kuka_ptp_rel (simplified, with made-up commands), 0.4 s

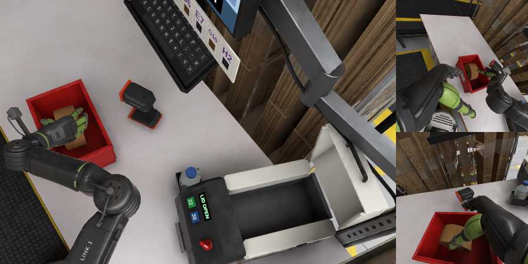R joints 94 17 -101 96 -142 89 -17, 610 -29 166, 63 36 -69, 48 -88 -2, 96, tips 15 -11 123, 21 103 125, 4 105 125, -13 105 121, -28 102 104. L joints 81 57 -44 131 82 -89 125, 414 131 317, 15 -78 -61, -81 -45 38, 96, tips 15 12 123, 21 -106 124, 4 -106 125, -13 -107 122, -28 -104 102. Torso joints 382. Camera 156 -452 1153, 44 1 -90, 15 -99 7

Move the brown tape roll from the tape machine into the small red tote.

R: PTP_REL {A1 0.70, A2 0.60, A3 0.45, A4 1.26, A5 0.62, A6 0.80, A7 -0.12}
